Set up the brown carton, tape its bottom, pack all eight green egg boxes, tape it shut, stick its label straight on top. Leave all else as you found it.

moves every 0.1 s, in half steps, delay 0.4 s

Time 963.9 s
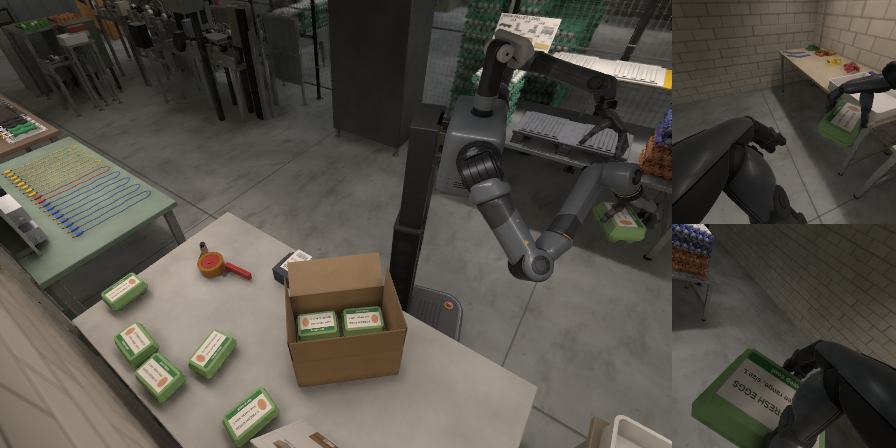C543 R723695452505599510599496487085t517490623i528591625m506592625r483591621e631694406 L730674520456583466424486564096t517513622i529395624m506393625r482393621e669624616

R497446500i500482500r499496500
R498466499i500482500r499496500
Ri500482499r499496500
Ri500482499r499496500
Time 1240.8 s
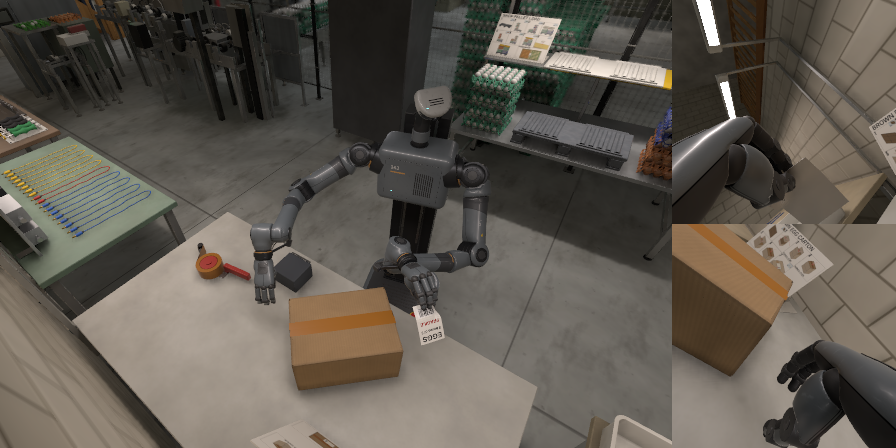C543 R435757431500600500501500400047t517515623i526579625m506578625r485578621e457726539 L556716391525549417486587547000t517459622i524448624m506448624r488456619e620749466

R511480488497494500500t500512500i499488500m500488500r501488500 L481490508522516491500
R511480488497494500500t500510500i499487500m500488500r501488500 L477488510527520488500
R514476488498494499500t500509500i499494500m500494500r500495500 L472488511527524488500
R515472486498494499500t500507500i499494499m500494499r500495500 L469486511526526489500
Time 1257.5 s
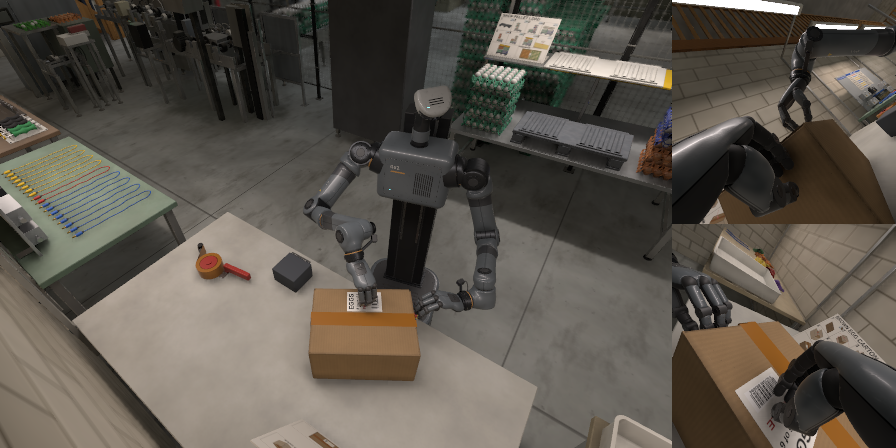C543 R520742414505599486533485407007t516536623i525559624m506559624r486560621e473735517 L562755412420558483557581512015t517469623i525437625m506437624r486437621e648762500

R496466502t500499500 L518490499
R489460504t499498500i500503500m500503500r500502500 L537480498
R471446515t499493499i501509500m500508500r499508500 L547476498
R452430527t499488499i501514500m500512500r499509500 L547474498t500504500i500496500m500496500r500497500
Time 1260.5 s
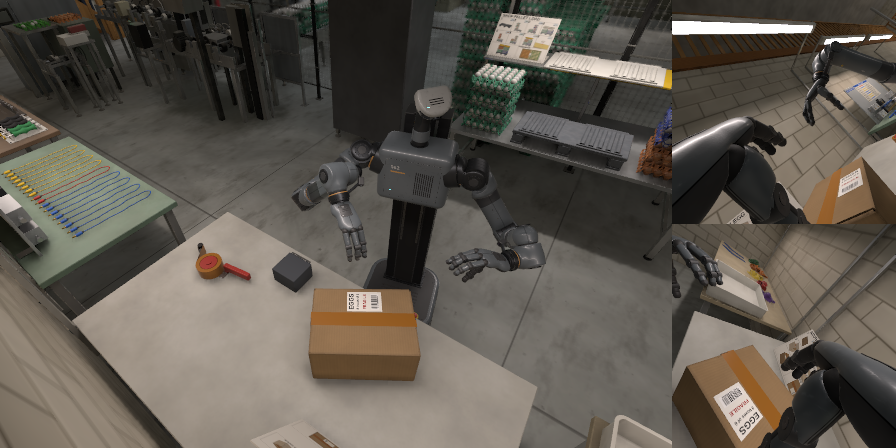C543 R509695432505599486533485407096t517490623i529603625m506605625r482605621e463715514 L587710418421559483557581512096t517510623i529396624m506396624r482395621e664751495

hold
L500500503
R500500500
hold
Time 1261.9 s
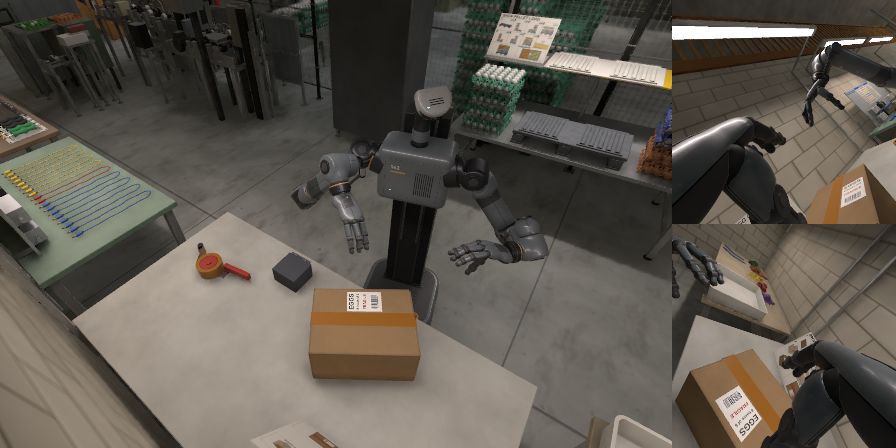C543 R510690434505599486533485407096t516487622i529606624m506607625r482607621e463712513 L588706420421558483557581512096t517513622i529394624m506393625r482393621e665751494

hold
hold
hold
hold
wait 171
done
